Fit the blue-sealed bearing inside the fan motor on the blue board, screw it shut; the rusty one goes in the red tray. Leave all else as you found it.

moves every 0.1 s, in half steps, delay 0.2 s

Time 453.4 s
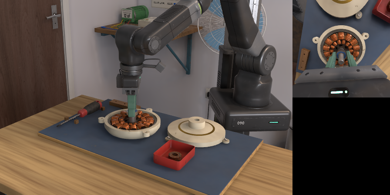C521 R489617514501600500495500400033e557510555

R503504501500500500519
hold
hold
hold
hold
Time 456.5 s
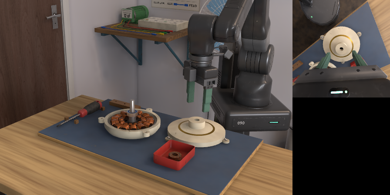C521 R539607507500600500546500411071e587494564

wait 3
R503514501
R502530499
R502538499
R501538502
R501538502
R503538501
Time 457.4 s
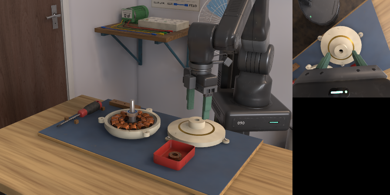C521 R539613506500600500545500411071e585496561

R503530501
R501520502
hold
hold
R503498501500500500460
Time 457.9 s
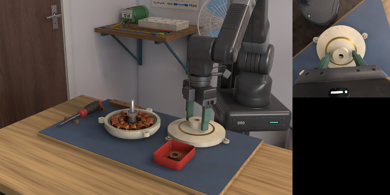C521 R539622506500600500545500411071e583498556

R503498501500500500460
R503500501500500500460
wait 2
R501498502500500500460
R501498502500500500490
R501498502500500500490
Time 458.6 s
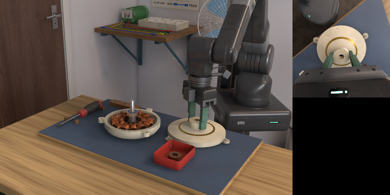C521 R539622506500600500545500411050e583499556

R501498502500500500490
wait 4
R501476502
R501452502
R501428502
R501412502
R494406502499502503500
